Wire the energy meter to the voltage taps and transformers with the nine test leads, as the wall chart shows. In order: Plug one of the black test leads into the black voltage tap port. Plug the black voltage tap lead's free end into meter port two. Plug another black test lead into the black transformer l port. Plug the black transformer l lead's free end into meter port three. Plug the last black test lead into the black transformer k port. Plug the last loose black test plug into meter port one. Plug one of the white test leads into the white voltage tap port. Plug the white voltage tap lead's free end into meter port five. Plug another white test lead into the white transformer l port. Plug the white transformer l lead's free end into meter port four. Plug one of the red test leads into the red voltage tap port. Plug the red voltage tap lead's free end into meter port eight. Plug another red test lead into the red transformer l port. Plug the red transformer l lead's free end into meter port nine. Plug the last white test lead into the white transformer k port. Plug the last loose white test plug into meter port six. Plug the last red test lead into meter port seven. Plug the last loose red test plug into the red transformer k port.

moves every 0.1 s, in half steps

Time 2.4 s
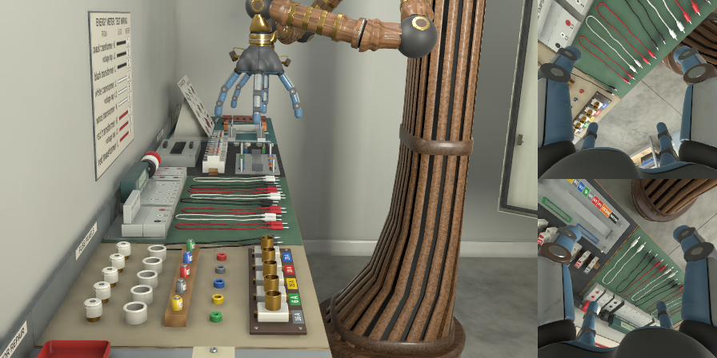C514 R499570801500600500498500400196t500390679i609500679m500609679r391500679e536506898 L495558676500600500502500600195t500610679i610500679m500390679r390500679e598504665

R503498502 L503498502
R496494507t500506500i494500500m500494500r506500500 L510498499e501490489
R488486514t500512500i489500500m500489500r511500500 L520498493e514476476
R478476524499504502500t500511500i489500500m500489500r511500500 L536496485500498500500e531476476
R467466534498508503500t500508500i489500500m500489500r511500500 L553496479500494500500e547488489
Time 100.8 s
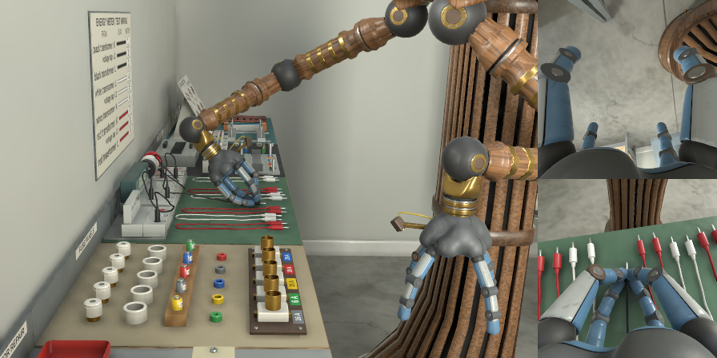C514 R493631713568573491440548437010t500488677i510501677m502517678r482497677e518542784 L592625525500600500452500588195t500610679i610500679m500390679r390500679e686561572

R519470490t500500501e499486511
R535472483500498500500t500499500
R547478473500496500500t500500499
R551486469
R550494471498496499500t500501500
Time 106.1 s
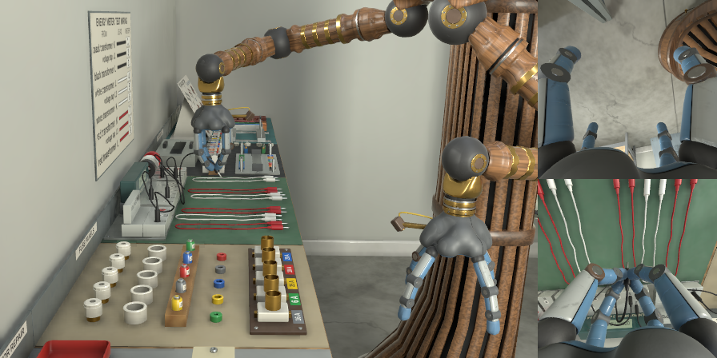C514 R462602698502600498428500431009t500487676i512500676m502516677r484498677e510515790 L592625525500600500452500588195t500610679i610500679m500390679r390500679e686561572

R444490485500498537500
R446492482502496538500i478500485
R444496481501496539500
R445500479501496539500e493500487
R446508477500498537500e492506482
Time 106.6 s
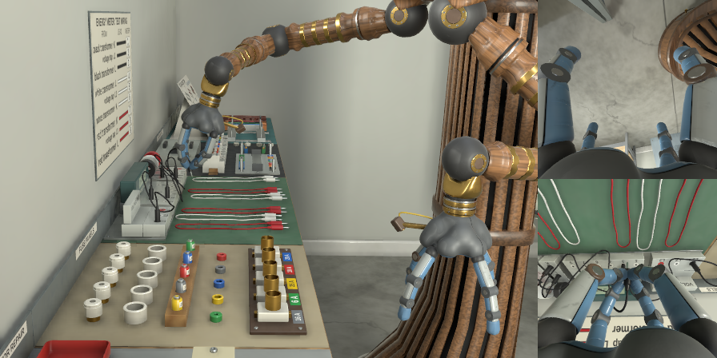C514 R445600692467595499434477428008t500488676i512500676m502515677r484498677e508514787 L592625525500600500452500588195t500610679i610500679m500390679r390500679e686561572

R444520473501498535500e493524476
R444536473501498530500e492534468
R456548480500498521500e496536470
R475554488e498534474
R490546497500500504500m494474483r526506483e501528482
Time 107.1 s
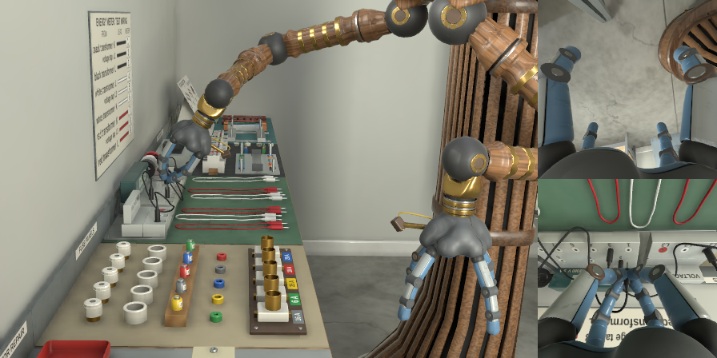C514 R431610686448585499442464427008t500488676i512500676m502515677r484498677e506521779 L592625525500600500452500588195t500610679i610500679m500390679r390500679e686561572

R499532502
R502516501t500511493i481500487m494477485r523507485
Rt500508495i486500491m494482489r518507489
hold
Rm494481489
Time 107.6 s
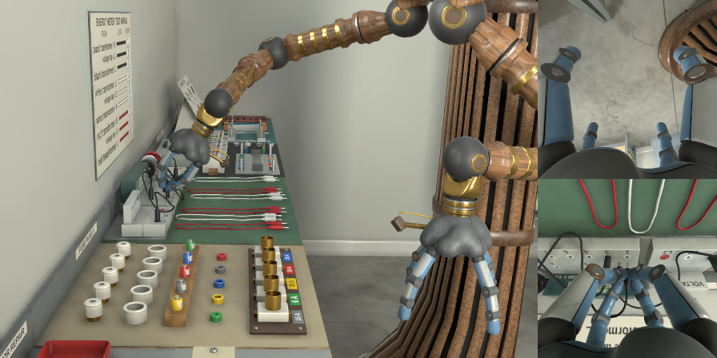C514 R430614686447585499442464427009t500487676i512500676m502516678r484498677e507524778 L592625525500600500452500588195t500610679i610500679m500390679r390500679e686561572

hold
hold
R503498504
hold
R502498505
hold
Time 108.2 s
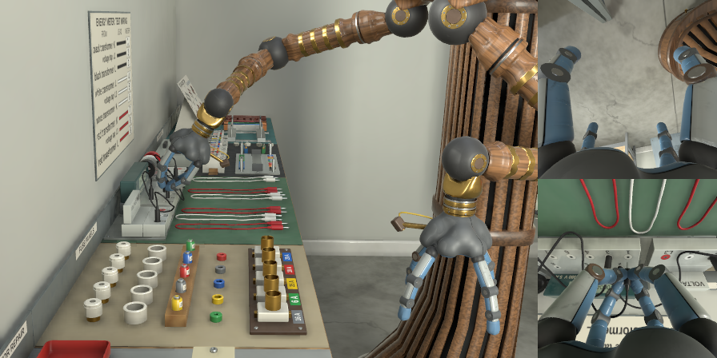C514 R430614686447585500442464427009t500488676i512500676m502516678r484499678e507524778 L592625525500600500452500588195t500610679i610500679m500390679r390500679e686561572

hold
Rt500507496m494480488r519507488
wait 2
R503504499498500495500
R503510499499498490500
R503510499498498492500
R503510499
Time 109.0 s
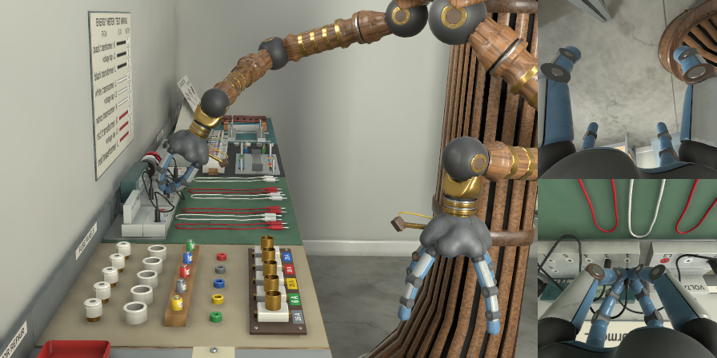C514 R431616686452587498441466427009t500487676i512500676m502516678r484499678e507524777 L592625525500600500452500588195t500610679i610500679m500390679r390500679e686561572

R503510502
R503508504
R503506504t500508495i485500490m493478486r521507487
Rt500510494i483500489m493475484r524507485
R502500501t500506497i489501494m493479487r521507488
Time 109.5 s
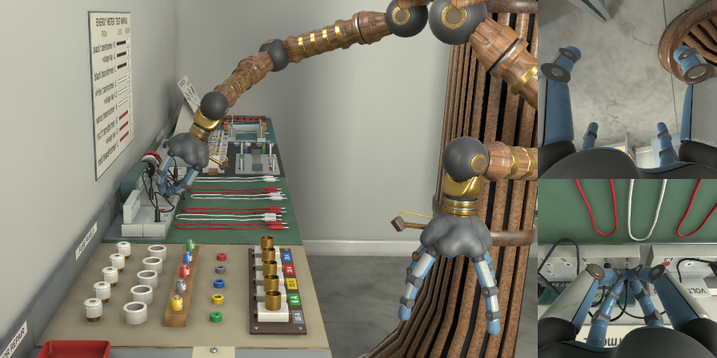C514 R431618686452588498441466427008t500488676i511500675m501516678r483499678e507526777 L592625525500600500452500588195t500610679i610500679m500390679r390500679e686561572

hold
R502500501t500508495i487500492m499481489r519501489
R502504501t500510494i484500490m499479487r522501487
R502510501t500509495i486500491m499480488r520502488
R502514501t500510493i483500489m498477486r523502486
R501516503t500512492i481500487m498475484r525502484
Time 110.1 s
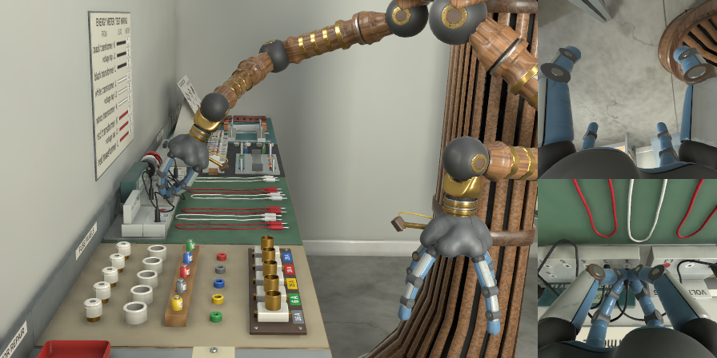C514 R431619686452587498441466427008t500489676i511500675m502516678r484498678e507527777 L592625525500600500452500588195t500610679i610500679m500390679r390500679e686561572

R501514503t500514491i479500486m498473482r527502482
R503514504501500498500t500513492
R501518503
R501522503
hold
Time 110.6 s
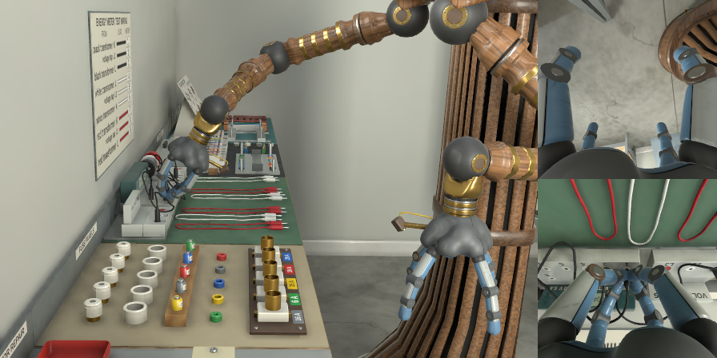C514 R431621686452588498441466427007t500490675i510500675m502516678r484498677e507528776 L592625525500600500452500588195t500610679i610500679m500390679r390500679e686561571

hold
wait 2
R499510502i480500487m498474483r526502483
R499506502t500505496i489500492m498482489r518502489
Rt500492501i506500500m498500497r501502497
R501504503t500483504i518500504m498512501r488502501
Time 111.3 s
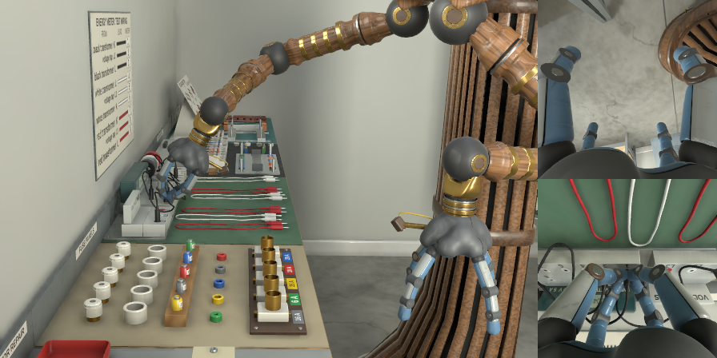C514 R431622686452588499441466427009t500488675i511500674m502516677r483497677e507528776 L592625525500600500452500588195t500610679i610500679m500390679r390500679e686561571

R503498502t500482504i520500505m498514502r486503502
R506488501m498514503r486502503
R507480504t500489503i507500502m500506501
R505470503t500499502i499500501m500497500r501500501
R508454502501500498500t500511496i484500493m500483493r517500493e493472505
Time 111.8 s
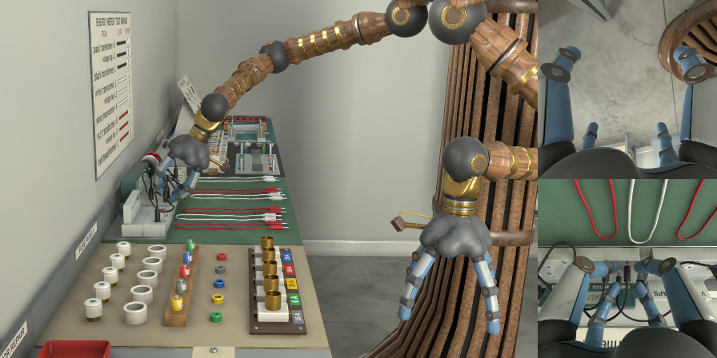C514 R431618686452588499441467427041t500469679i530500679m500530679r469500679e507527777 L592625525500600500452500588195t500610679i610500679m500390679r390500679e686561572

R517442498500500496500t500525487i468500481m500467481r534500480e490462506
R540444495500502484500t500502499i498500499m500499499r502500499
R559454492501502473500t500504499i494500498m500495498r506500498
R570472489502500467500t500489507i514501509m500514509r486501509
R576490487500502463500t500493504i511500506e492492486
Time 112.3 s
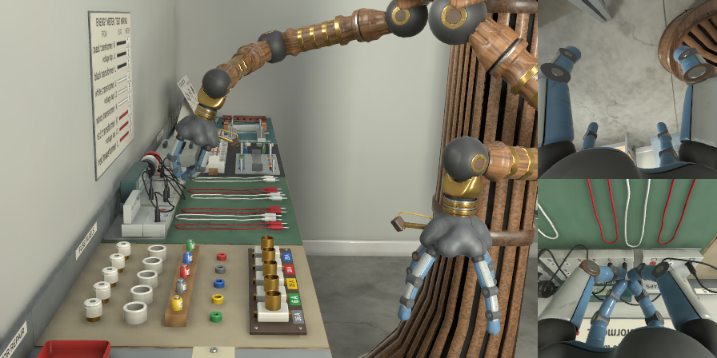C514 R444606684468595500435478427014t500482675i515500673m500515674r485500674e505519778 L592625525500600500452500588195t500610679i610500679m500390679r390500679e686561572

R577504488500502463500e494500485
R575508489500502463500e496512482
R576512487501502462500m500502500e496518477
R576516487501502462500r499500500e497524476
R573518488501502462500e497524476
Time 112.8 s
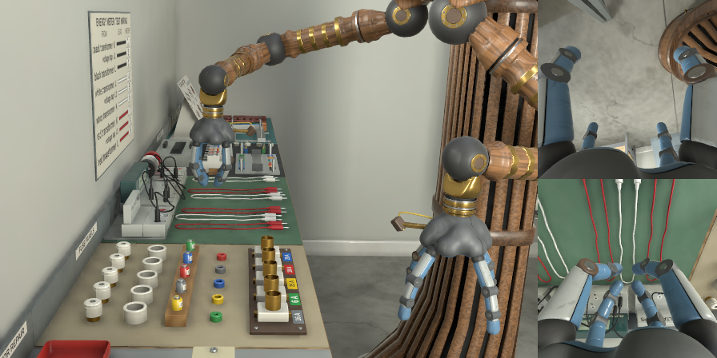C514 R463608680498600500430499428031t500475679i525500679m500525679r475500679e505521775 L592625525500600500452500588195t500610679i610500679m500390679r390500679e686561572

R570522489501502462500
R568524489500502463500
R566526488501500466500
R559528492501500473500
R554528493500502479500e506528485
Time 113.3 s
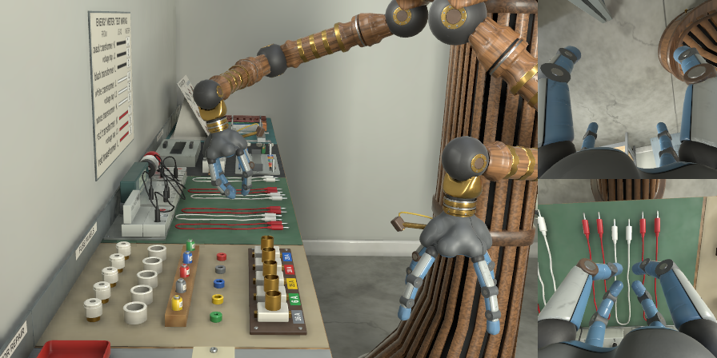C514 R484615677532595501433523429032t500475679i525500679m500526679r474500679e506531769 L592625525500600500452500588195t500610679i610500679m500390679r390500679e686561572

R541522495500502488500
R529516498500500496500
R516508500
hold
hold
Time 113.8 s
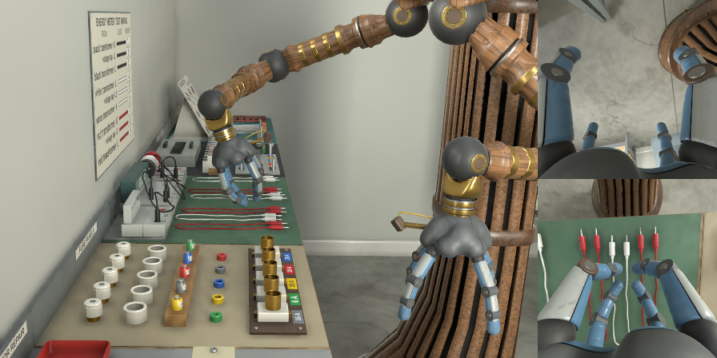C514 R491619675538593500434527430032t500475679i525500679m500526679r474500679e507534768 L592625525500600500452500588195t500610679i610500679m500390679r390500679e686561572

hold
hold
hold
R500500500
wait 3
R517498503498500499500
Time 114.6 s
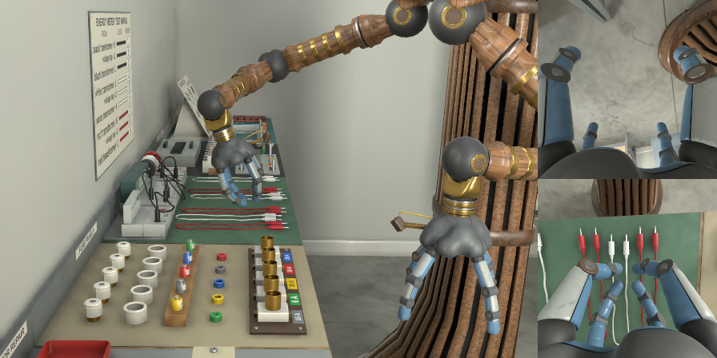C514 R490619675538593500434527430032t500475679i525500679m500526679r474500679e507534768 L592625525500600500452500588195t500610679i610500679m500390679r390500679e686561572

R533500502
R547504501499500497500
R557508500500500496500e509512509
R557524500500500496500e511518509
R547538501499500497500e514526503
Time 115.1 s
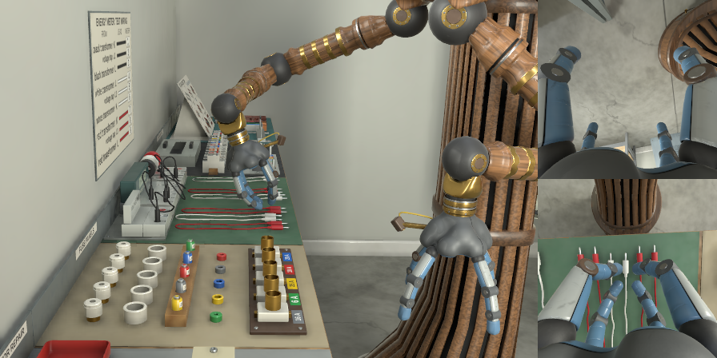C514 R501621675540592500435528430032t500475679i525500679m500526679r474500679e509537771 L592625525500600500452500588195t500610679i610500679m500390679r390500679e686561572

R529544502e513528498
R512542502e510522494
R503532502e506514494
R503520502t500503500i498500500m500497500r503500500
R503510504t500505500i495500500m500495500r505500500
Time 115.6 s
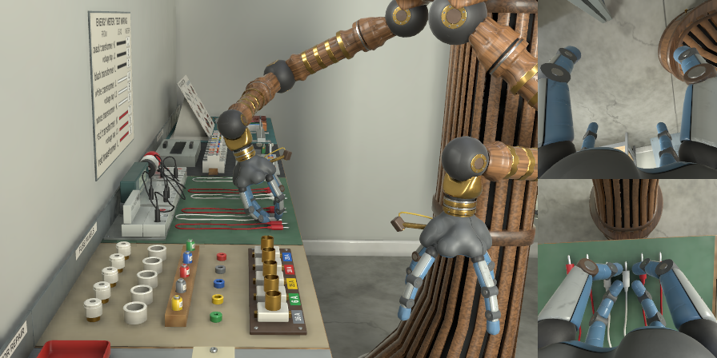C514 R506632675541591500435529430030t500475679i525500679m500525678r475499679e512542770 L592625525500600500452500588195t500610679i610500679m500390679r390500679e686561572

Rt500505500r499501500
R504506505t500505500i495500500m499496500
Rt500505500i495500500m499496501
R504504505t500505500i495500500m499500501
R503506506t500505500i495500500m499503501
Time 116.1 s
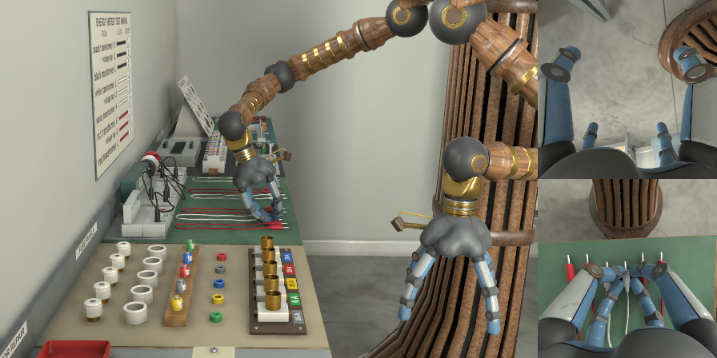C514 R506632675540592499435528430015t500483679i518500679m501518678r478499677e512543771 L592625525500600500452500588195t500610679i610500679m500390679r390500679e686561572

Rt500500499i495500500
Rt500502499i498500499m498499500r498500501
Rt500504497i495500496m498494498r502500499
R503504504t500505497i495500495m498493497r503500499
R503498504i496500498
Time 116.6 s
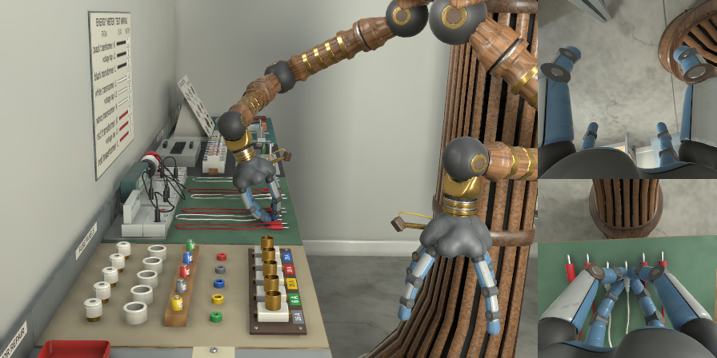C514 R506633675540591499435528430012t500486677i513500677m502517677r479500676e512543771 L592625525500600500452500588195t500610679i610500679m500390679r390500679e686561572

R504490505t500503499i496500498m497494498
R503478506499500497500r503501499
R502468513498500495500m498496498
R503470527499500493500t500502499
R507476536500500491500
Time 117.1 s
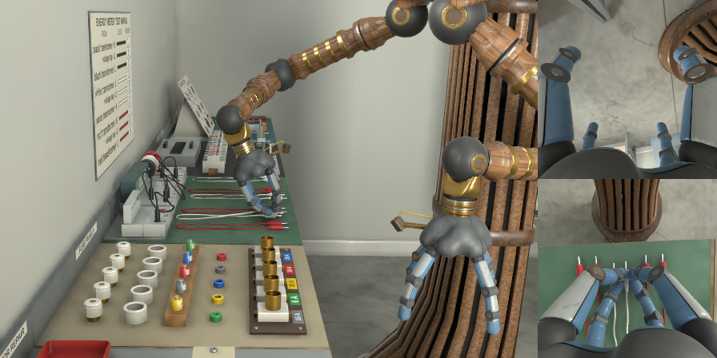C514 R507627679543590499436530430008t500488677i511501676m501516677r479499677e513541774 L592625525500600500452500588195t500610679i610500679m500390679r390500679e686561572

R507492536500498491500t500501499i499499499r502501499
R505508528i500499500m499498499r501501500e505498512
R504514518501500498500
R502512508t500501500
Rt500500501m499499499r501501499
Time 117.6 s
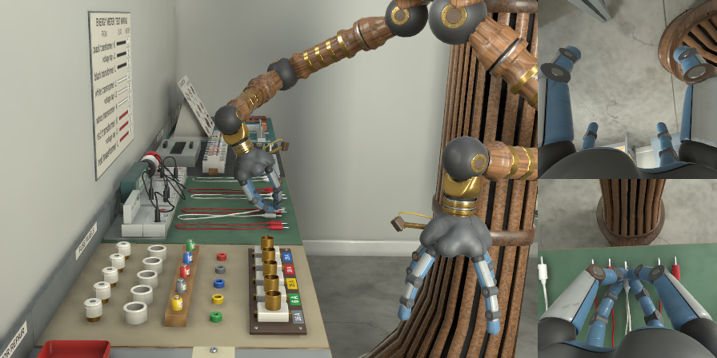C514 R508628685547588500437533429008t500488677i512500676m501516677r478499678e514541778 L592625525500600500452500588195t500610679i610500679m500390679r390500679e686561572

hold
hold
R499500502500500488500m499498500
R495502502499500477500t500499500i502500501m499500501r502501501
R493504501499500472500t500495500i506500501m499503501
